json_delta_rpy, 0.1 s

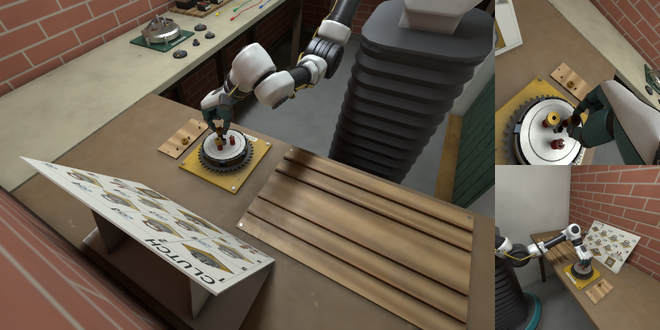R 518 -386 88, 1 0 -100, 12 -99 0, 6, tips 16 33 124, 15 62 126, 7 45 64, -10 43 57, -22 41 52. Base. Camera 917 -17 558, -53 -38 -76, -52 85 -6

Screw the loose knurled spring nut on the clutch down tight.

{"arm": {"grip": 0.00, "thumb": {"thumb_x": -0.2, "thumb_y": -2.3, "thumb_z": 0.5}, "index": {"index_x": -0.5, "index_y": 3.0, "index_z": 0.8}}}
